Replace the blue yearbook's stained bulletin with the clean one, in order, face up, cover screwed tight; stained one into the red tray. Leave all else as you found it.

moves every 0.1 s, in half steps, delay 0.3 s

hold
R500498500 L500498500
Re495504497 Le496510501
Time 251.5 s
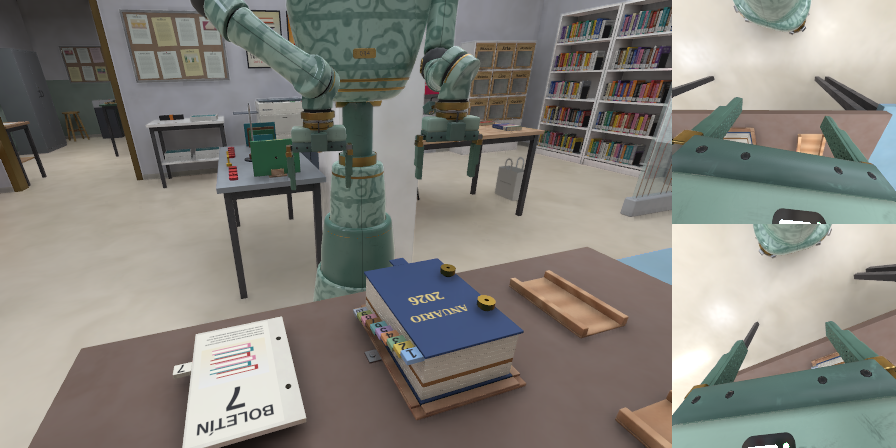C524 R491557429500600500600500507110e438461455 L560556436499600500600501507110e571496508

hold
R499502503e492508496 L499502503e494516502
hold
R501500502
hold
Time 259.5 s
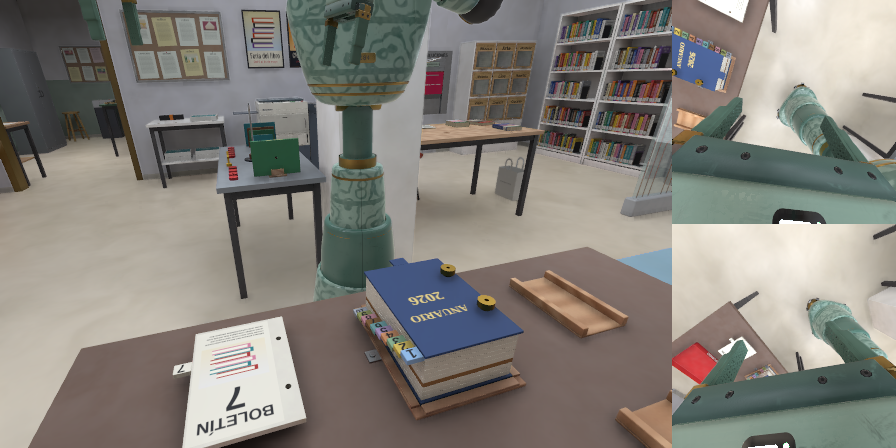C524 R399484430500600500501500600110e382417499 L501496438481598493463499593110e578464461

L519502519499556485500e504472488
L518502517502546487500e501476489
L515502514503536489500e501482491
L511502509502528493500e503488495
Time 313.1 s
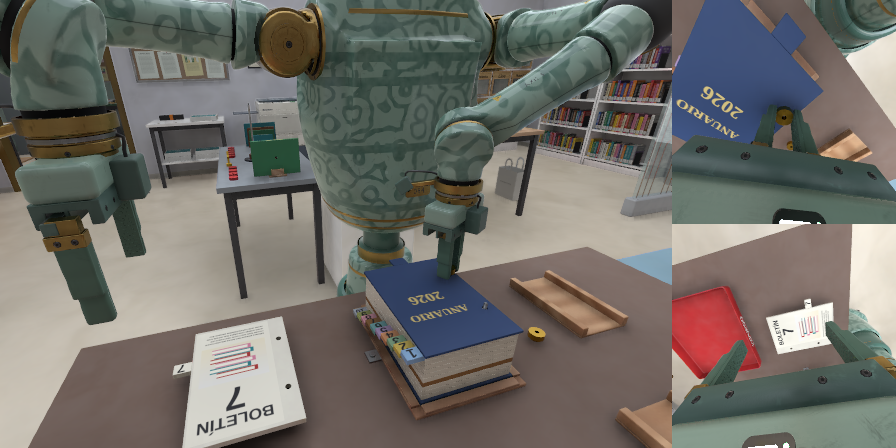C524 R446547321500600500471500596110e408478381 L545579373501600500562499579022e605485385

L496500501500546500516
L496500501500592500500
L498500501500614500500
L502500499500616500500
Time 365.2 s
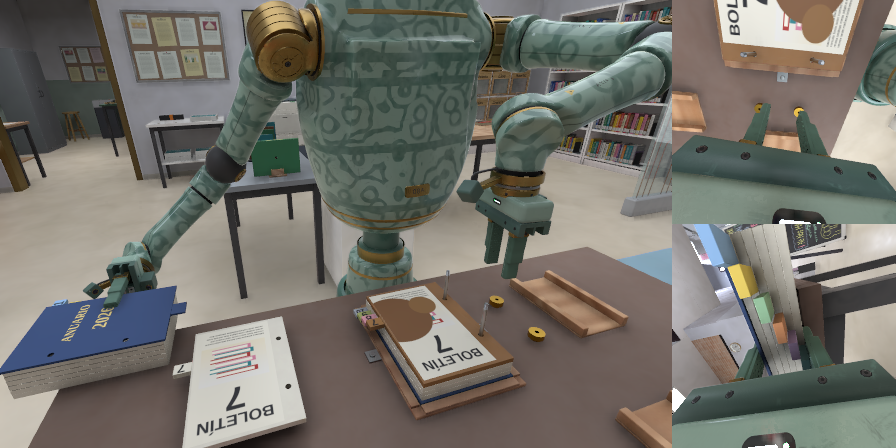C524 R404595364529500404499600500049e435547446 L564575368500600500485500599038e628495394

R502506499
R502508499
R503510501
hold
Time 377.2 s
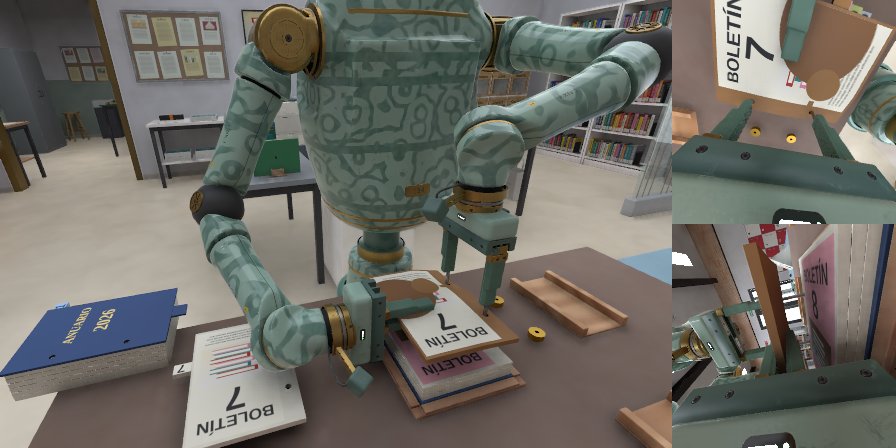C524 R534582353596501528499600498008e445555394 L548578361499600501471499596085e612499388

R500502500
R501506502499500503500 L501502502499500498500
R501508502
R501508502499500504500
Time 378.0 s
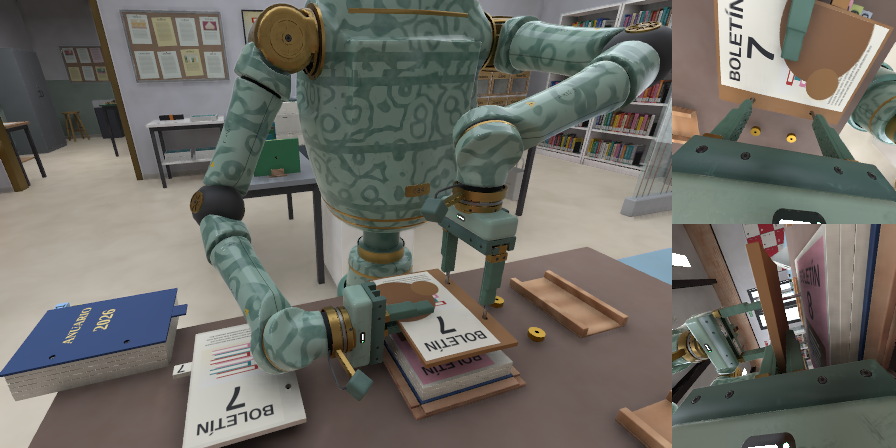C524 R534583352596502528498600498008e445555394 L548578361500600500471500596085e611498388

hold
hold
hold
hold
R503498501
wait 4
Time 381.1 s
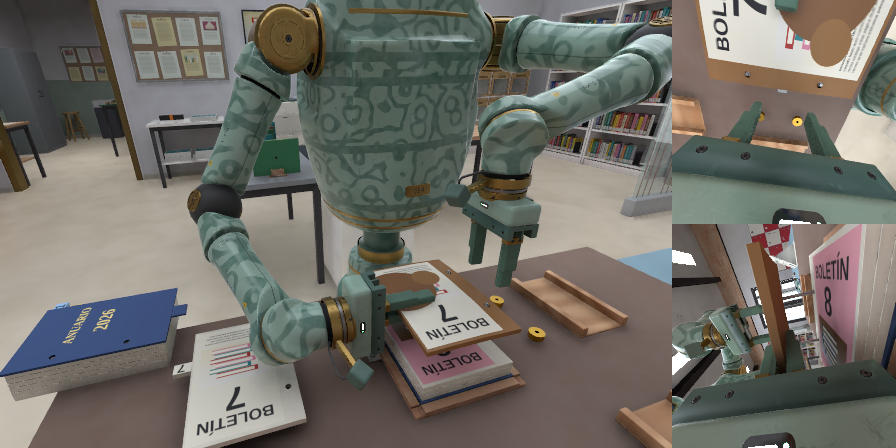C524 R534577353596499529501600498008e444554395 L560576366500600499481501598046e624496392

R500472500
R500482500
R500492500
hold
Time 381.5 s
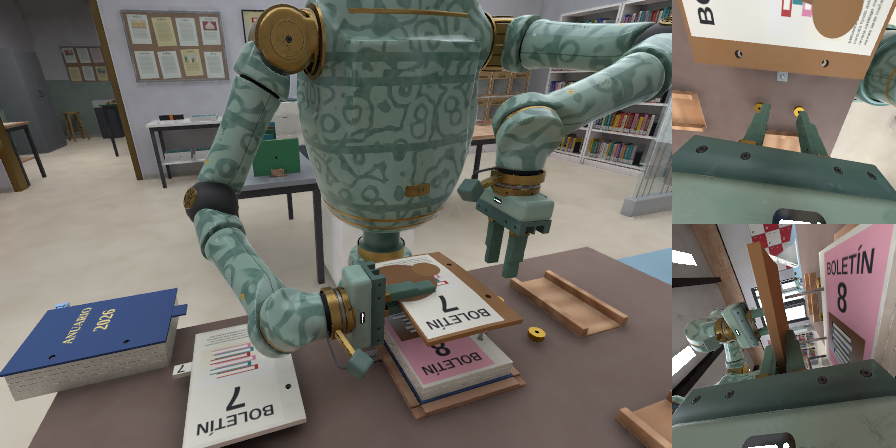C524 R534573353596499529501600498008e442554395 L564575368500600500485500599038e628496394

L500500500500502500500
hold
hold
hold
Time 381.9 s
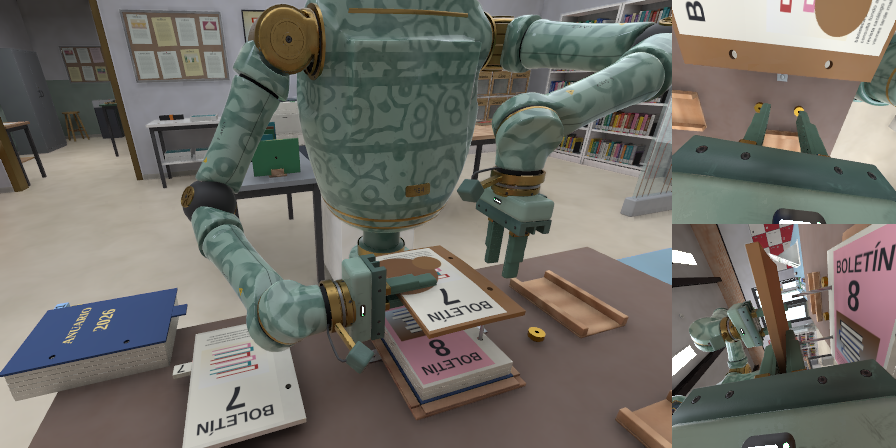C524 R534571353596499529501600498008e441553395 L564575368500600500485500599038e628496394

R484498482500506506500
R464498461498514513500
R444498439496522518500
R432498424495526523500
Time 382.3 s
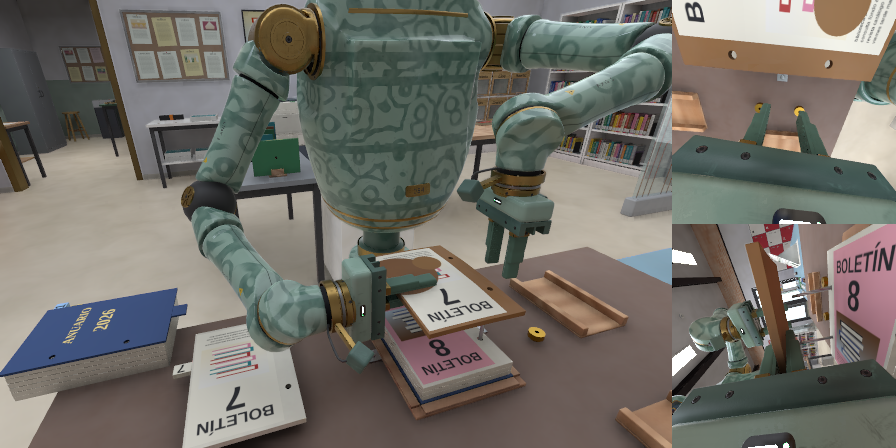C524 R534571353596499528501600499008e441553395 L564575368500600500486500599038e628496394

R426496417496528527500e460470494
R425498415497528528500
R426498417499528528500
R427498415500530525500
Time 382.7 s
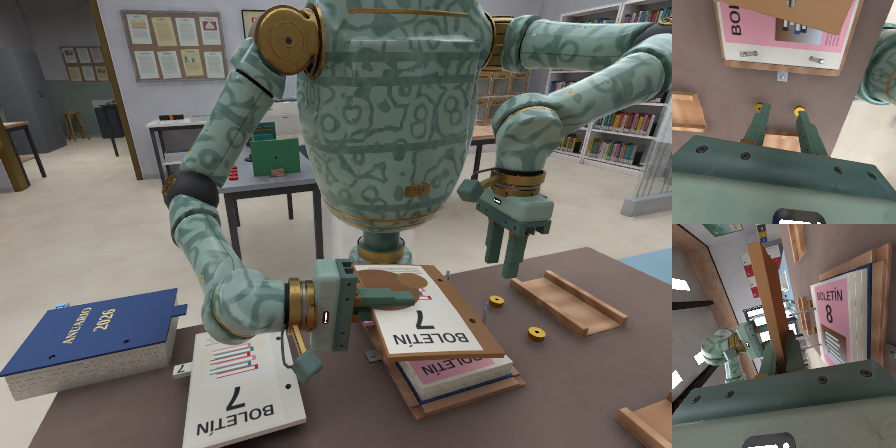C524 R522570339598514513486599497008e434549394 L564575368500600500486500599038e628496394

R432500417502532525500
R439502417503532522500
R449506418504534518500
R458512419503536514500
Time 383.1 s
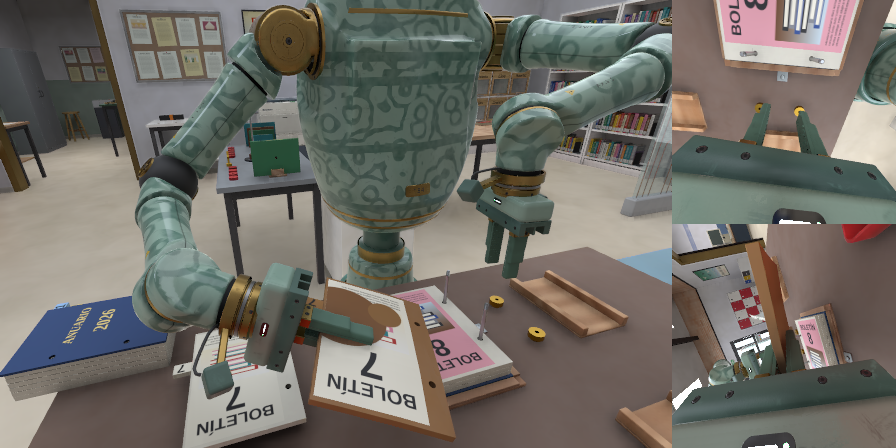C524 R507570321594533492467594502008e426542392 L564575368500600500486500599038e628496394

R468514422502538512500
R472516423503540509500
R477518423504540507500e522512484
R477518425504538507500
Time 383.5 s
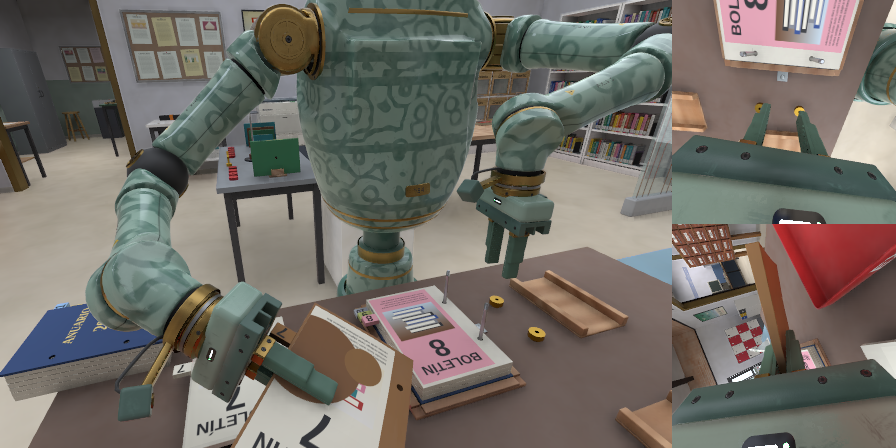C524 R497572304585544471458590514008e424538388 L564575368500600500486500599038e628496394

R477518425504538507500
R475518426504540507500
R475518426504540507500
R477518425506538506500
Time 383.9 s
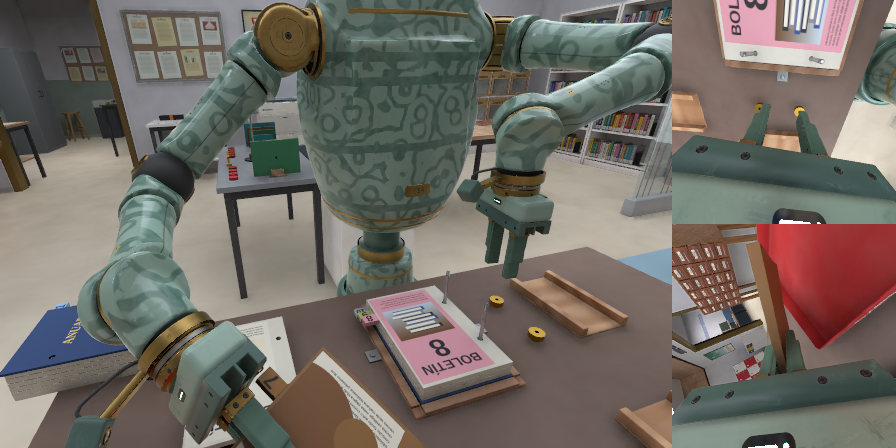C524 R491575288571549450459587528008e428539384 L564575368500600500486500599038e628496394

R478524427506538506500
R480534433508536506500
R487548456511524509500
R499556479516510511500
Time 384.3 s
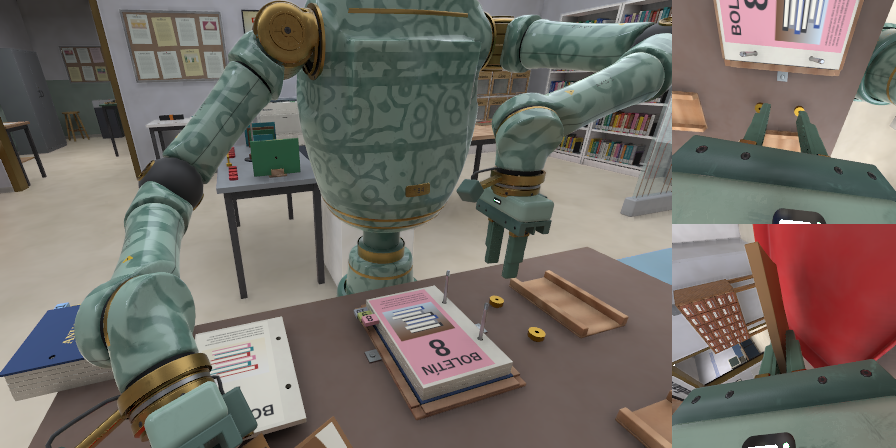C524 R486579272553554435465584542008e434540378 L564575368500600500486500599038e628496394

R506554494524502515500
R507542496531500517500
R503530497528500516500
R504522499522500514500
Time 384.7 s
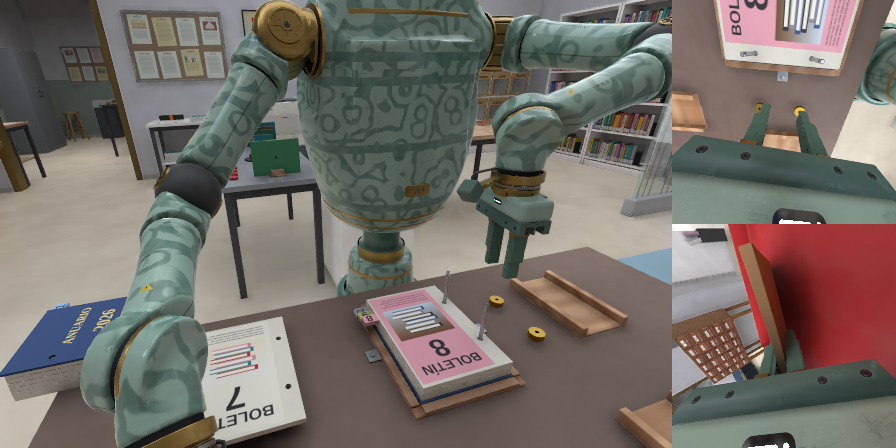C524 R484589263540563434467577554008e444541370 L564575368500600500486500599038e628496394

R502512499513500508500
R501508502
R501502502
R499494503503500501540
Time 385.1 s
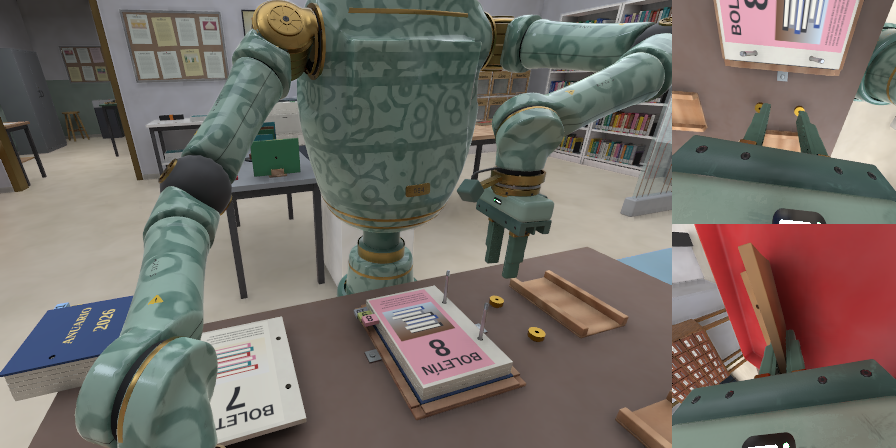C524 R485594262532577446460563566008e451536362 L564575368500600500486500599038e628496394

R499486503502500499540
R501480502500500500540
R501486502500498500534
R499494504
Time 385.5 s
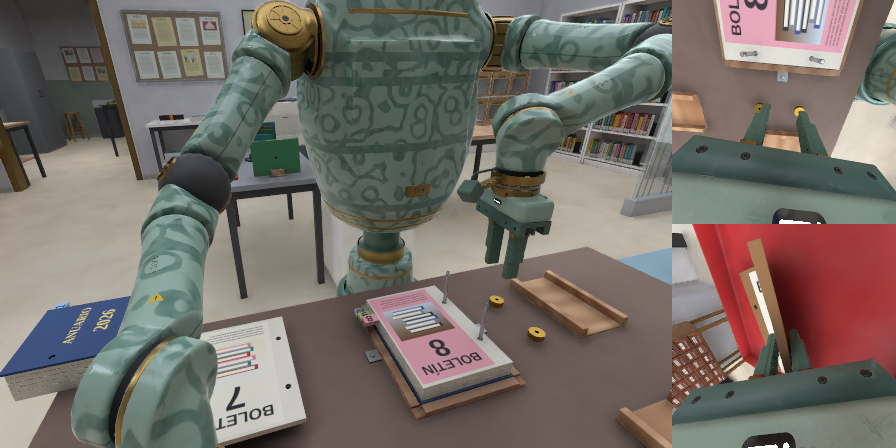C524 R484593262531579447459562567032e451535361 L564575368500600500486500599038e628496394

R485500518508500504500
R472498535515500508500
R460480549518500511500
R458458556522500514500
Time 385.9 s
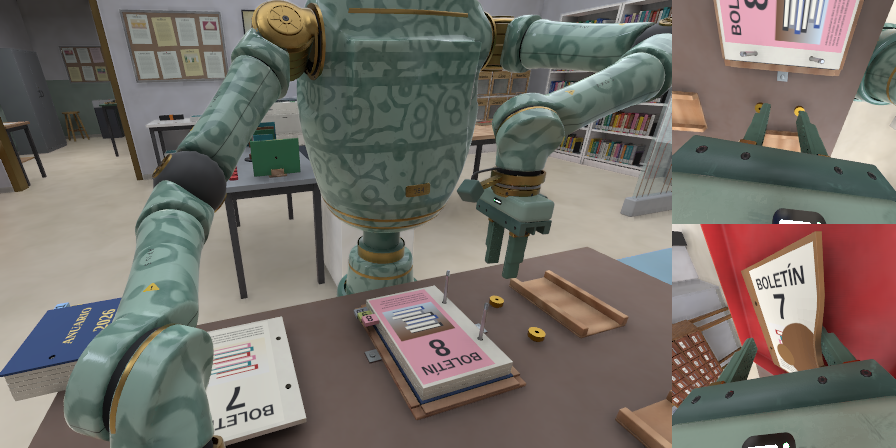C524 R484591263532579448459561567081e450534361 L564575368500600500486500599038e628496394

R460432558521500512500
R465416558520500510500
R460438577520504508500
R452472596520508510500
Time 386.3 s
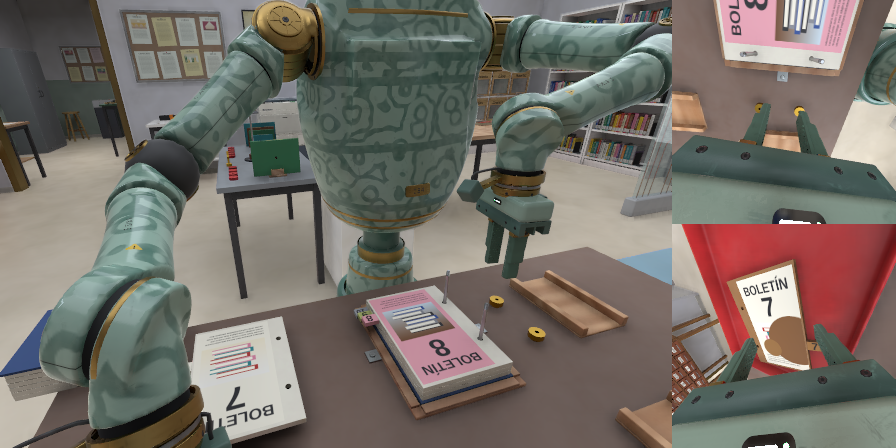C524 R476586273524588459454548575081e440531363 L564575368500600500486500599038e628496394

R445498607520510510500
R444506609520510508460
R446508611520510508460
R446510611520508508460
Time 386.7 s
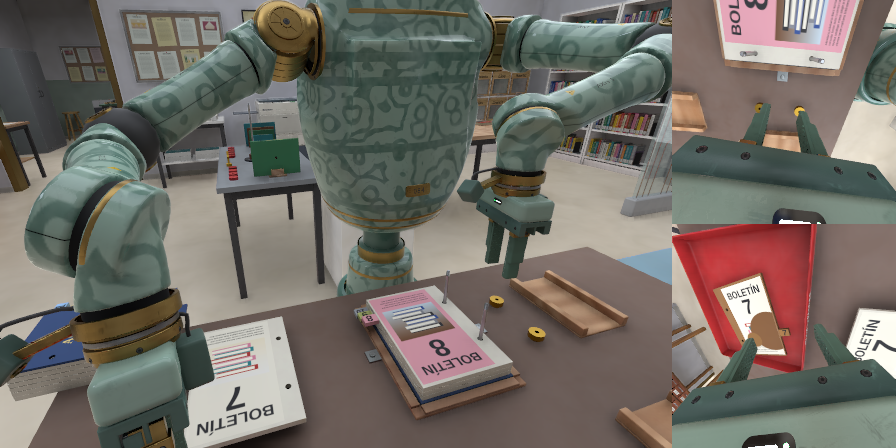C524 R467576290516594470455534582081e425521369 L564575368500600500486500599038e628496394

R444510611520508508500
R444510611520510508500
R444508611520510508500
R449512606521510506500
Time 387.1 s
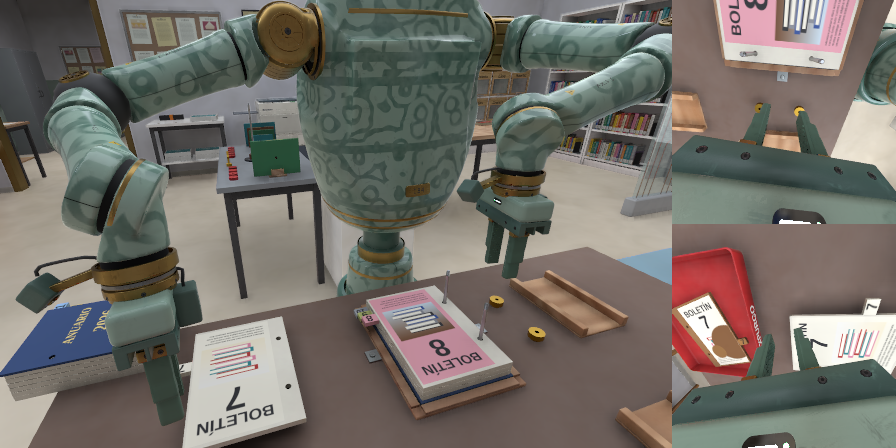C524 R456578312509598482459520589029e412509379 L564575368500600500486500599038e628496394

R462524582518508504500
R475534553514508504500
R487526525509504503500
R495510510
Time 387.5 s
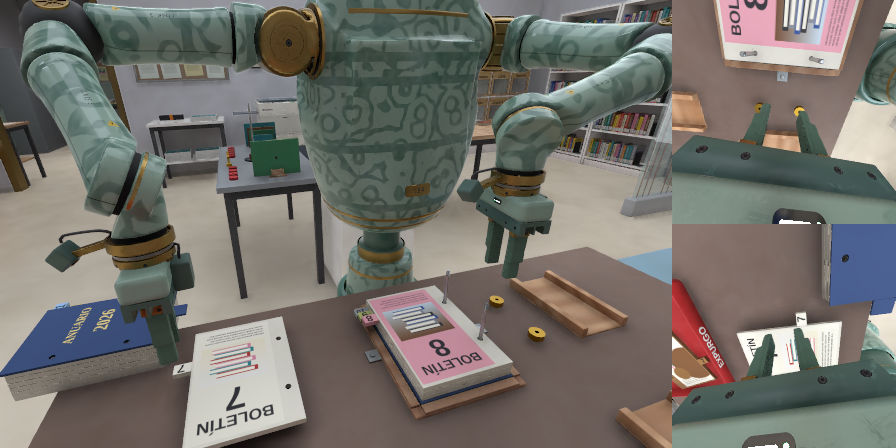C524 R445581334502600495465506593029e406486383 L564575368500600500486500599038e628496394

hold
hold
hold
hold
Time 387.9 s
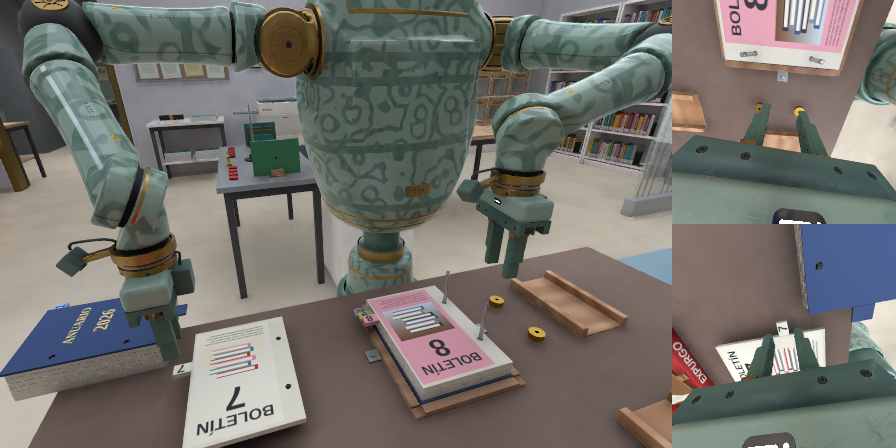C524 R442586339501600500467500594029e406485383 L564575368500600500486500599038e628496394

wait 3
R504516499500504500500
R507532496500506500500
R505542496500506500500
R504540499
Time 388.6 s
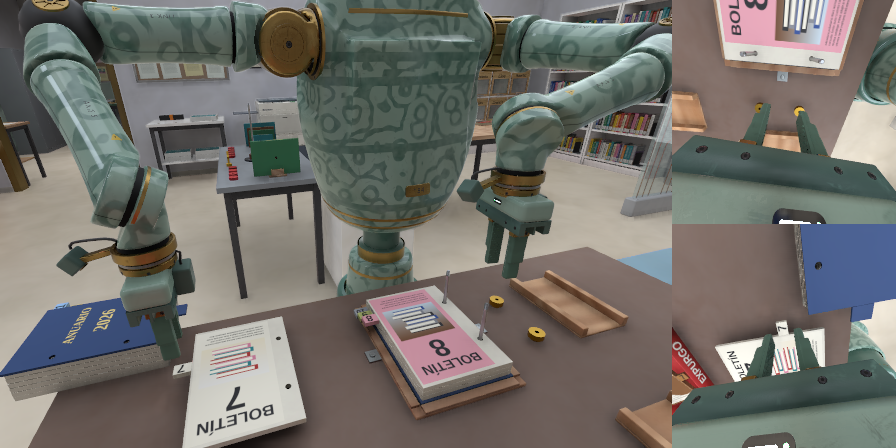C524 R442586339501600500467500594029e406485383 L564575368500600500486500599038e628496394

R503536501
R503528501
R501516502
R501506502
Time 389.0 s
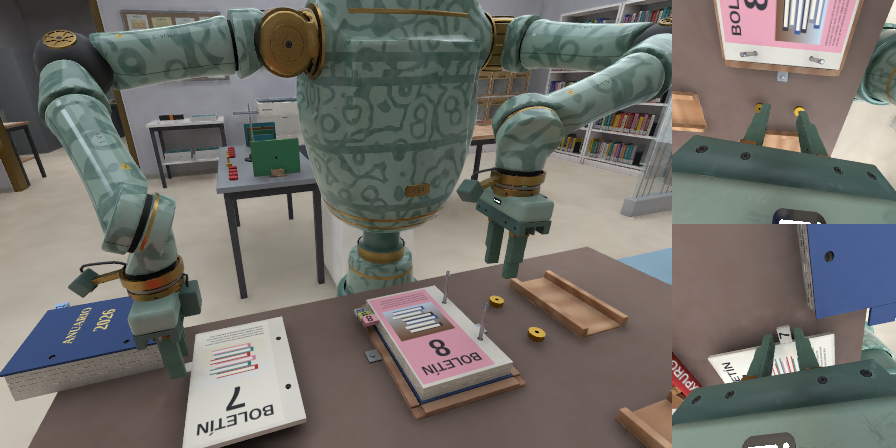C524 R444594338501600500470500595029e406496384 L564575368500600500486500599038e628496394

hold
hold
R500498500500500500479
hold
hold
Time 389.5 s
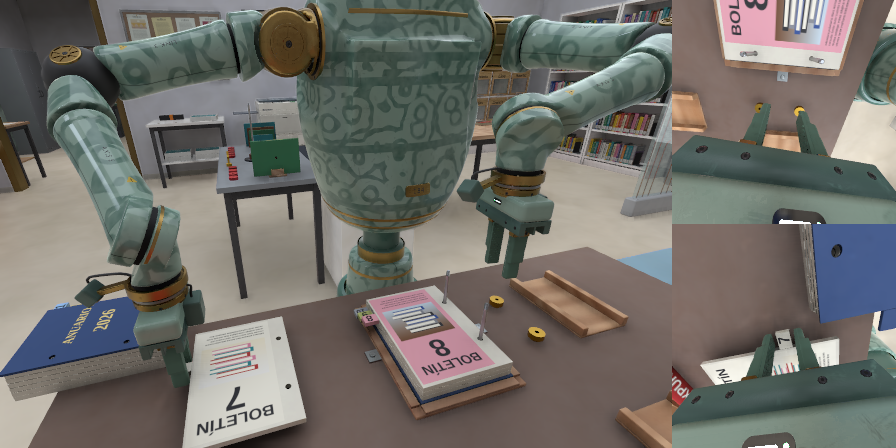C524 R444597338501600500470500595029e407501385 L564575368500600500486500599038e628496394

hold
R500496500
R500478500
R500452500
R502416499
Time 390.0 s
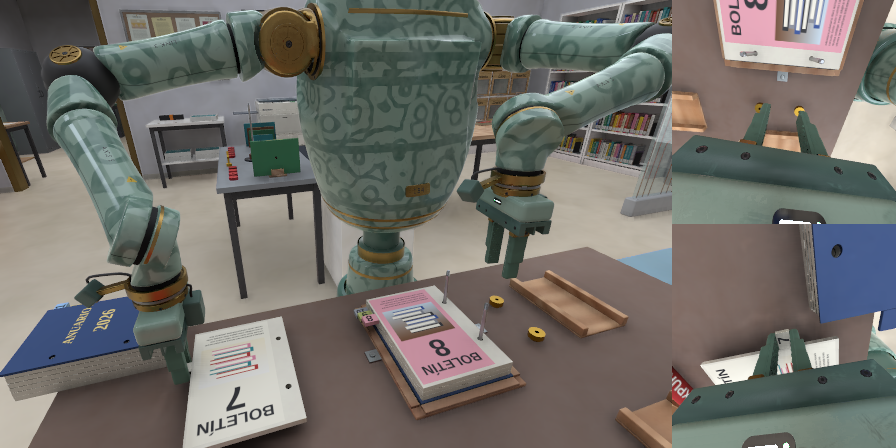C524 R444597338501600500470500595018e407501385 L564575368500600500486500599038e628496394

R504394501
R527392506e514388485
R555410513
R585446522501500497500
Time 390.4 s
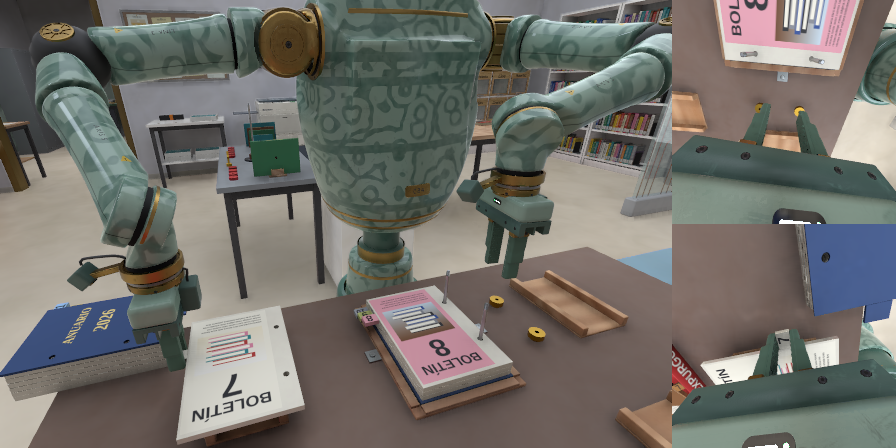C524 R443588338500600500470500595018e406491383 L564575368500600500486500599038e628496394

R602478527
R596494527e492676522
R585496522499502496500e511668515
R589496519
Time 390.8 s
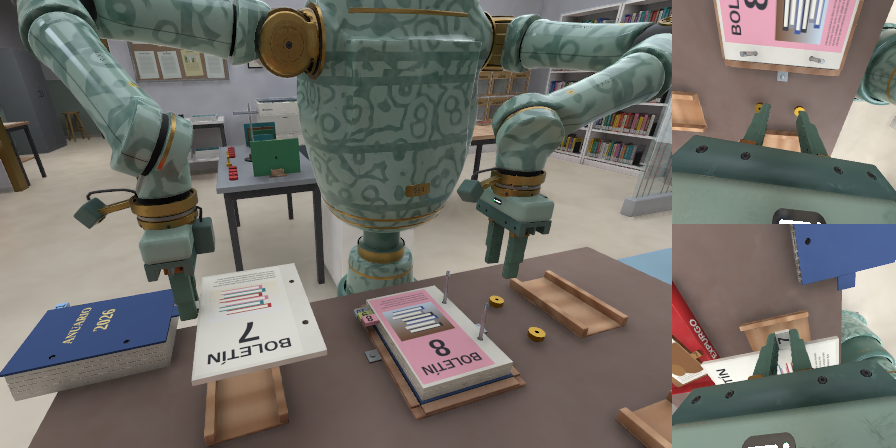C524 R453571341499600500470500595018e408477381 L564575368500600500486500599038e628496394

R602496523
R613496528e566582451
R618496530e574560437
R618494530501498496500e580536429
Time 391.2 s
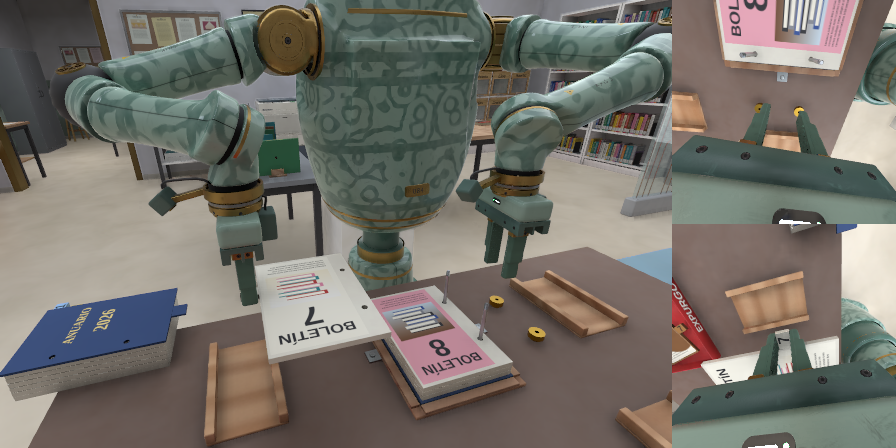C524 R472570346500600500471500596018e410509383 L564575368500600500486500599038e628496394

R616494531e585524427
R609496529e587514433
R588504523e572510451
R562510515e551506470
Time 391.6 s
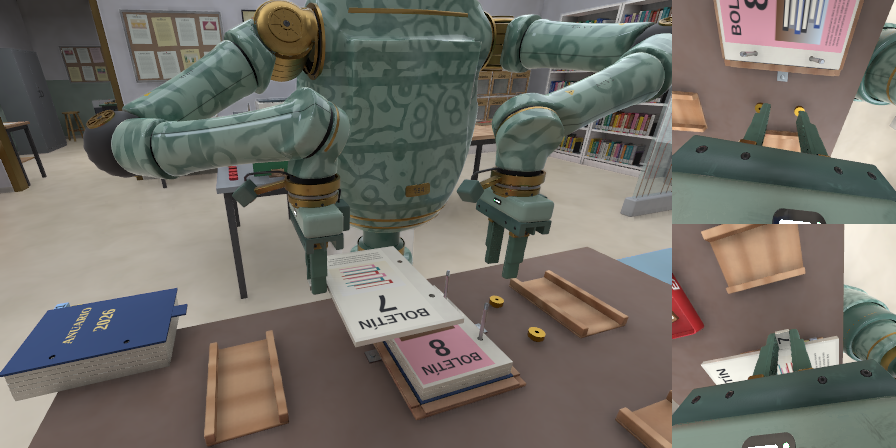C524 R495570352499600500470500596018e426523370 L564575368500600500486500599038e628496394

R530508509
hold
hold
hold
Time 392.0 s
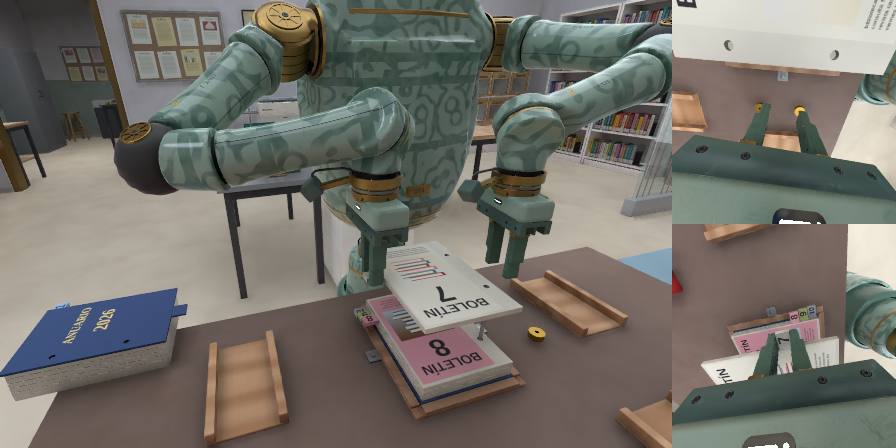C524 R513571356499600500470500595018e442525358 L564575368500600500486500599038e628496394

hold
hold
hold
R501498502499500496500
hold
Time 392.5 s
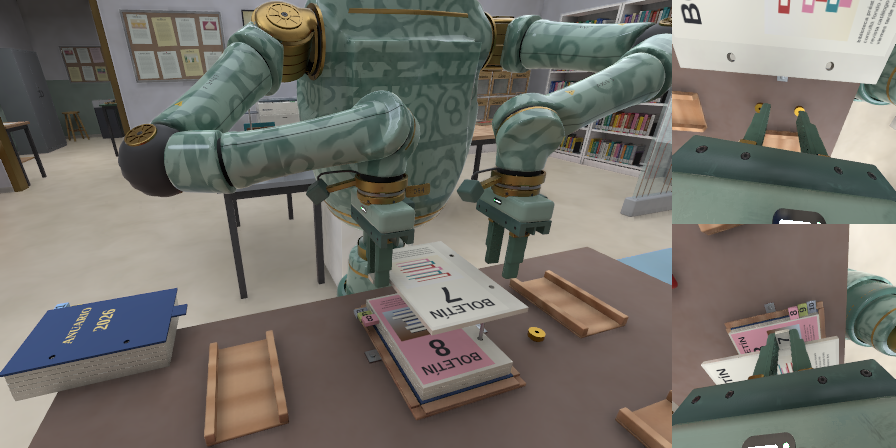C524 R514572357500600500470500595018e442525358 L564575368500600500486500599038e628496394

hold
hold
R500504500
R498512501e497498503
R496518501e496494501
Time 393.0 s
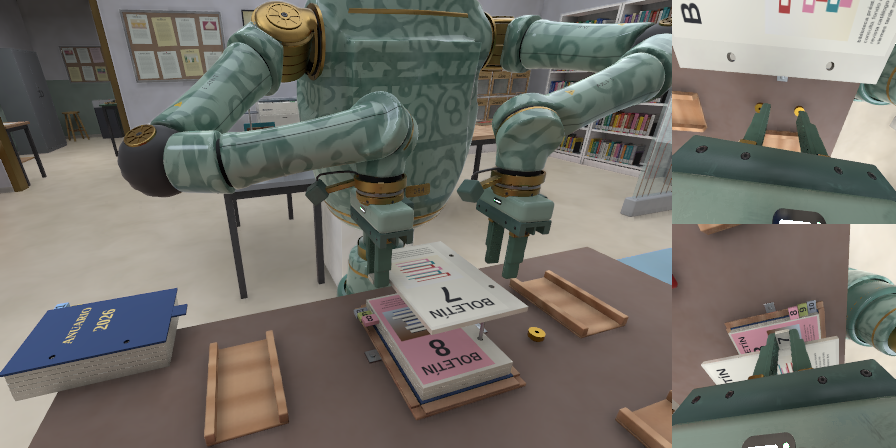C524 R514572357501600500470500595018e442525358 L564575368500600500486500599038e628496394

R498516501e494496502
R499508503e495500504
Re497500503
hold
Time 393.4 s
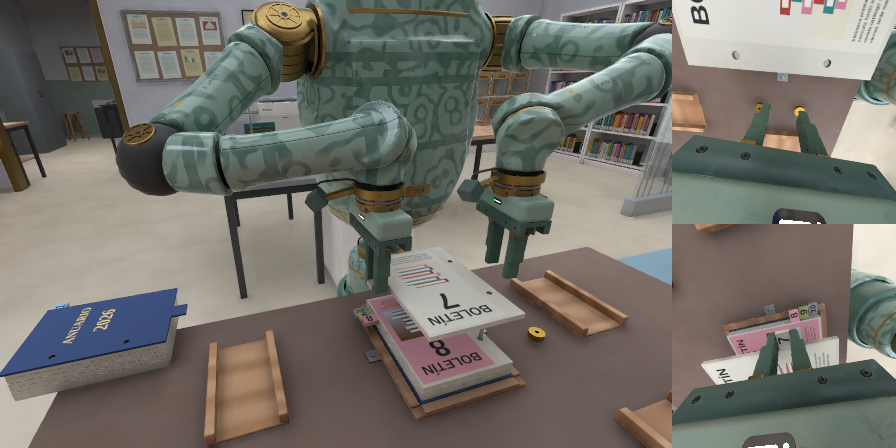C524 R514575357501600500470500595018e442525358 L564575368500600500486500599038e628496394

hold
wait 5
R501502502
R501508502e499496498
R501514502e499494498
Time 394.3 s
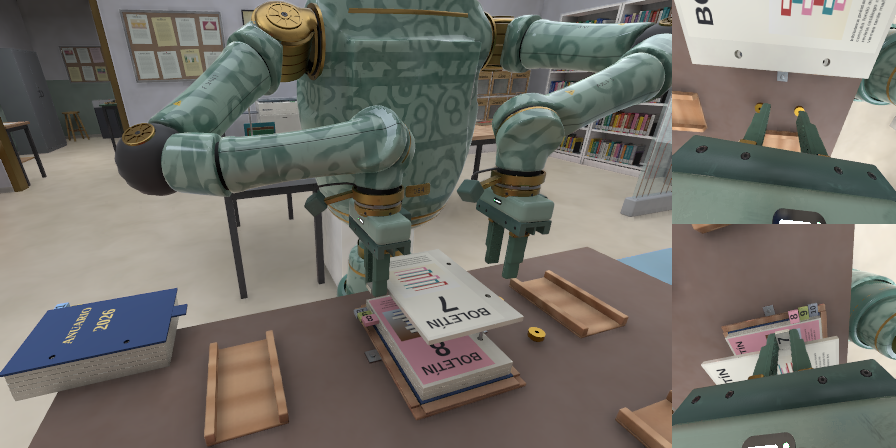C524 R514576357501600500470500595018e441525359 L564575368500600500486500599038e628496394

R500518500e500496500
R500528500e499500503
R500540500e501504504
R501546502e503510508
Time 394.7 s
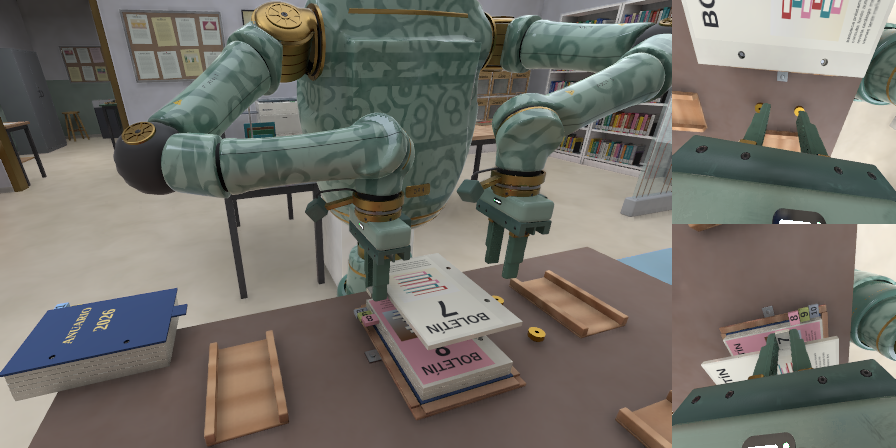C524 R514578357501600500470500595018e441524358 L564575368500600500486500599038e628496394

R501546502
R499538503
R501526502
R501512502
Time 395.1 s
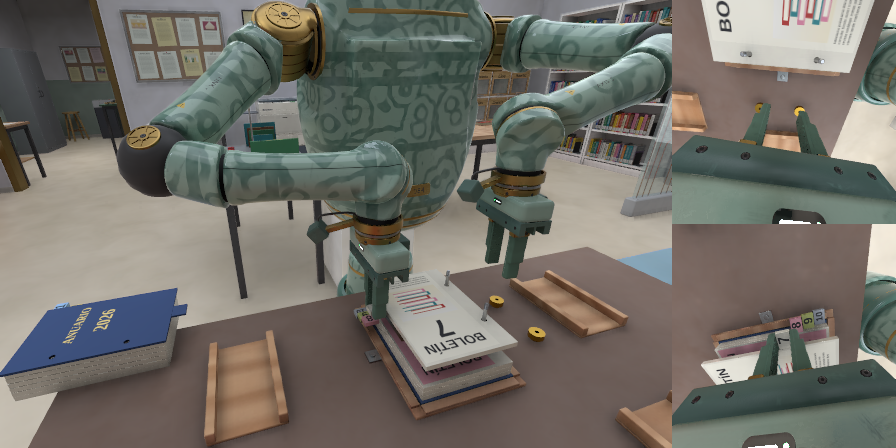C524 R514587357501600500470500595018e441525359 L564575368500600500486500599038e628496394

hold
hold
hold
hold
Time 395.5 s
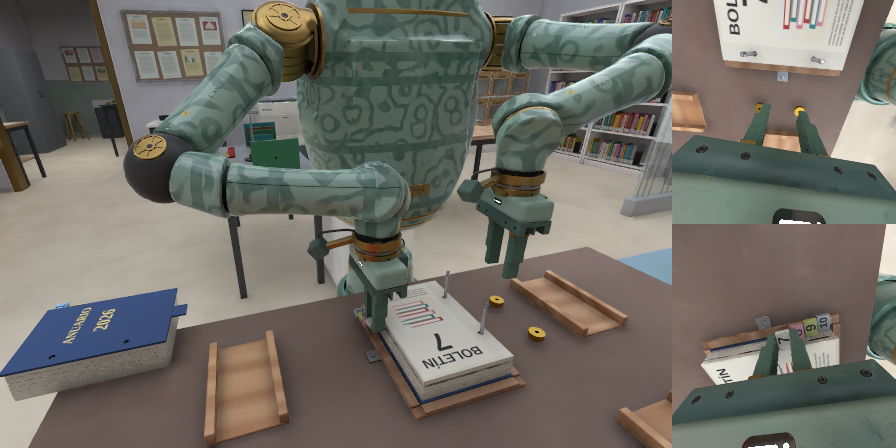C524 R514593357501600500470500595018e442528361 L564575368500600500486500599038e628496394

R501498502500500500513
hold
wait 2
R500486500
R500462500
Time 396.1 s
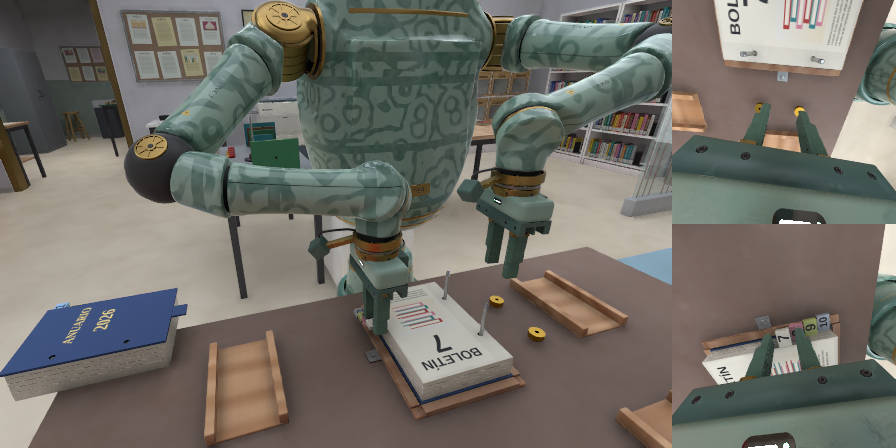C524 R514592357500600500470500595031e442528360 L564575368500600500486500599038e628496394

R484440495
R454432490
R425438483
R404452479
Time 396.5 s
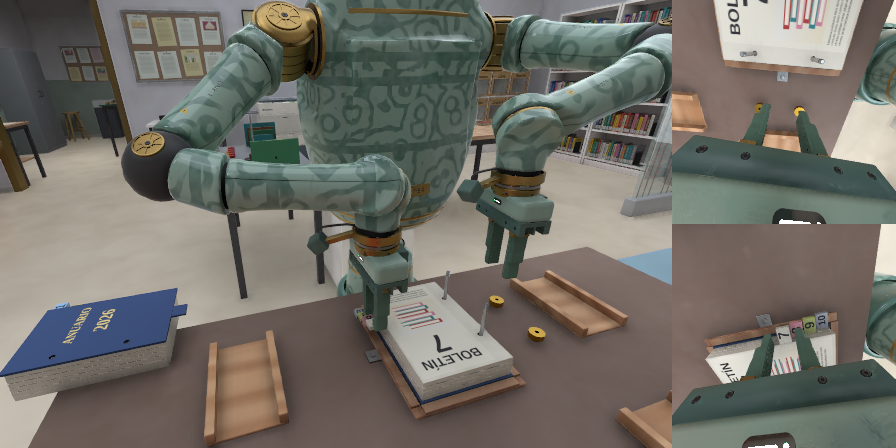C524 R514589357501600500470500595031e441527360 L564575368500600500486500599038e628496394

R404466479
R420474482
R448482490
R475492496
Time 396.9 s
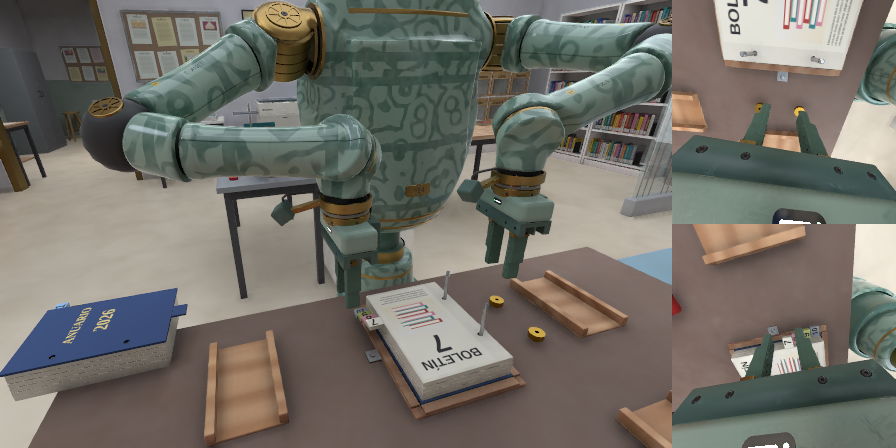C524 R500577354501600500470501595031e428516363 L564575368500600500486500599038e628496394

hold
hold
hold
hold
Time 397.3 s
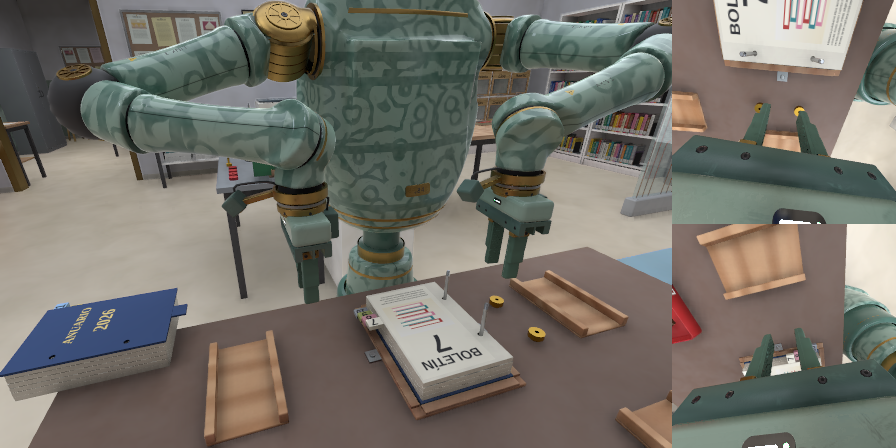C524 R489573351501600500470500595031e419508369 L564575368500600500486500599038e628496394

R506500504501498497500
R515502508504492494500
R525504513509484489500
R536506520511478484500e507522502
R546504525511472477500e505534509
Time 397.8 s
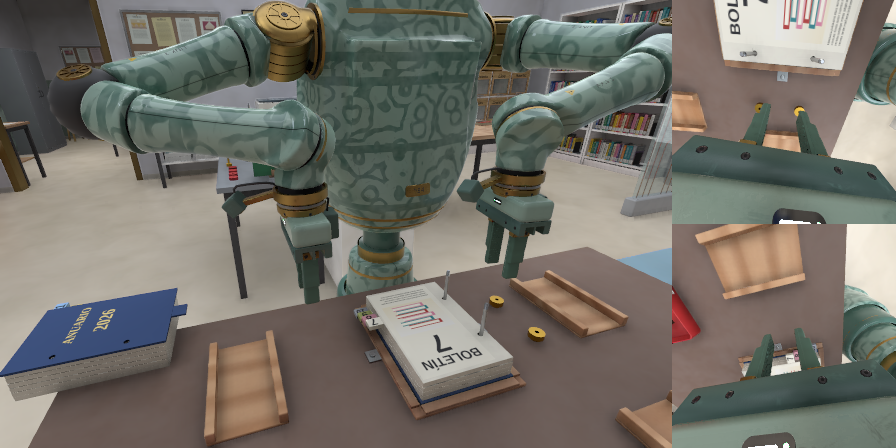C524 R489573352502600501469500595031e419508369 L564575368500600500486500599038e628496394

R554504530513468470500e506540513
R561502532513464464500e506542517
R566498533513464458500e506546523
R568490532511464450500e504550532
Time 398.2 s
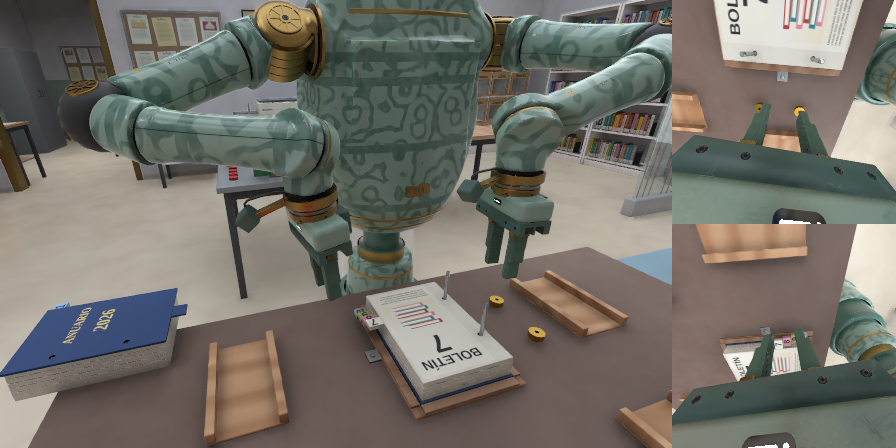C524 R497574356514599510453498588031e420512369 L564575368500600500486500599038e628496394

R566484526506468443500e503554541
R561480520501474439500e500554551
R553476508496480436500e499554559
R540472495490488434500e496550569
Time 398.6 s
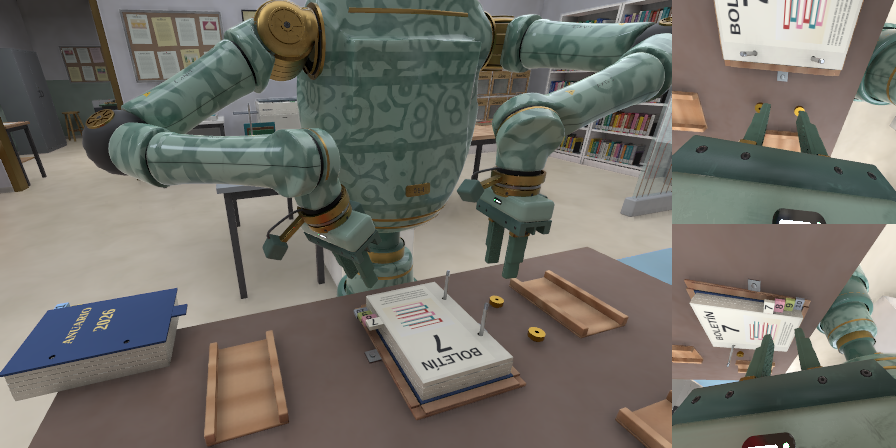C524 R511573362540588525432510573031e422522374 L564575368500600500486500599038e628496394

R521472480483500436500e493546580
R499476466476510441500e490538590
R476482453470520447500e488530597
R450488445466530456500
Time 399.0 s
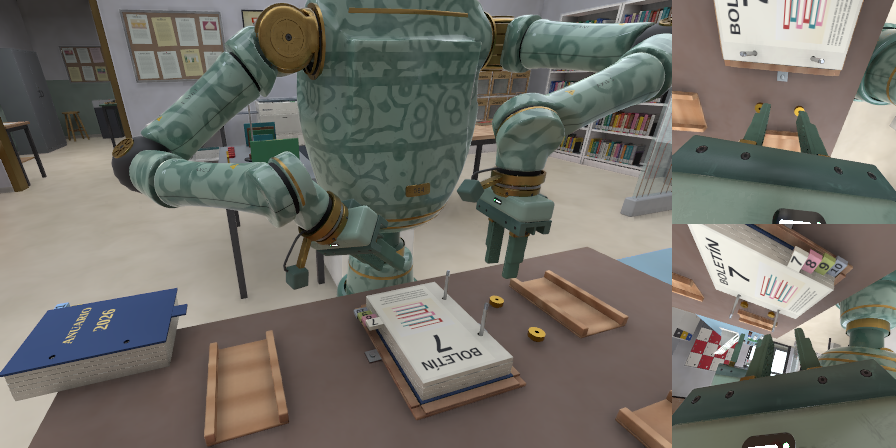C524 R521568363572563529436544563031e421533385 L564575368500600500486500599038e628496394

R425496441462538468500
R402506440460542480500e488498603
R383512446459544491500e489486599
R367514454463544502500e489478594
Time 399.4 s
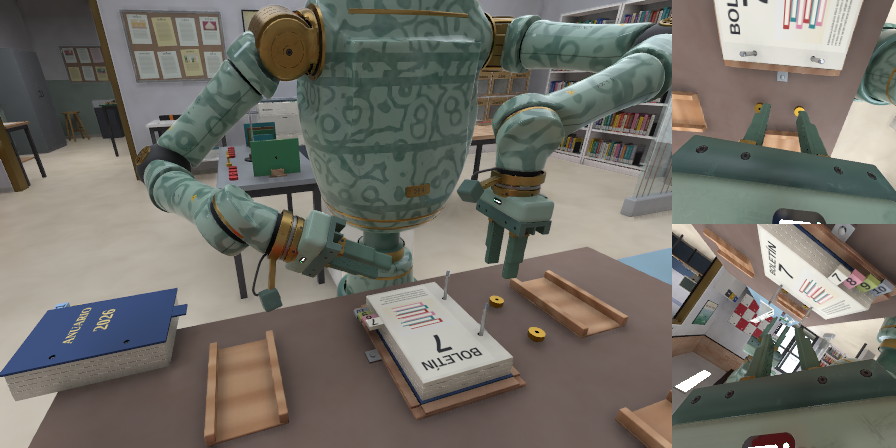C524 R514564353593538504467575558031e419539405 L564575368500600500486500599038e628496394

R360514465465544510500e491474587
R361512477468540517500e492470578
R367510486472536522500e492466566
R378504494478530522500e496468556
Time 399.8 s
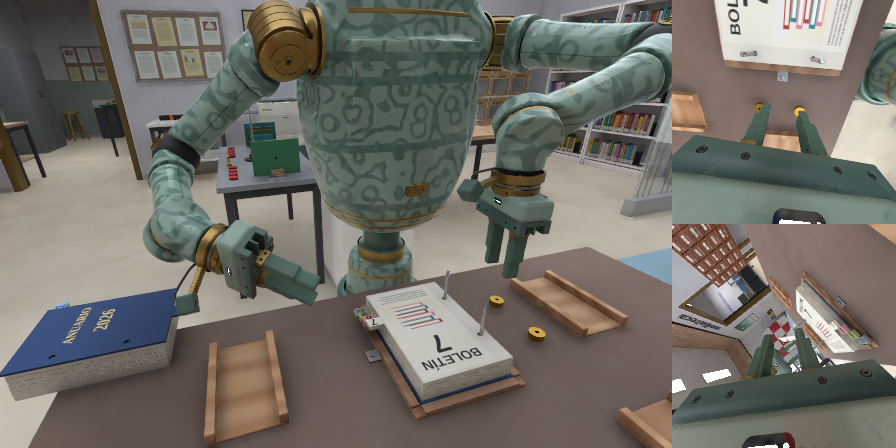C524 R489567342589529466486590541031e416536425 L564575368500600500486500599038e628496394

R394502499482524521500e499472547
R417500503487518517500e499478536
R442498504490514514500e500484525
R469498502494508508500e501492515
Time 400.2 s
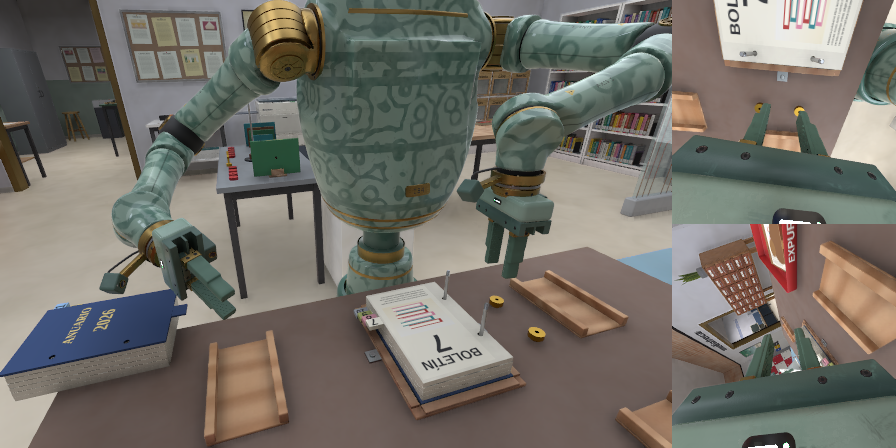C524 R462568339573532440481594528031e414529440 L564575368500600500486500599038e628496394

R490498501e499496504
hold
hold
hold
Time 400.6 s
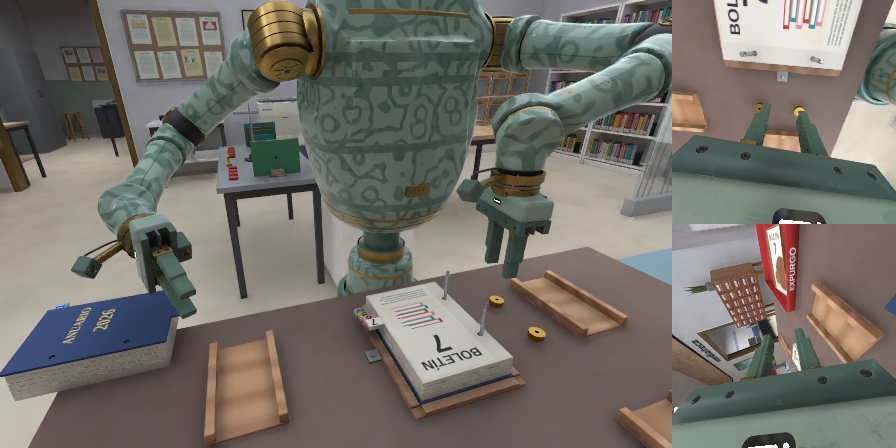C524 R451568339565534432475594524031e414526446 L564575368500600500486500599038e628496394

R482498515497506497539
R460496530491514492500
R437494551485522488500
R424492561480528485500
R417492566478530486500
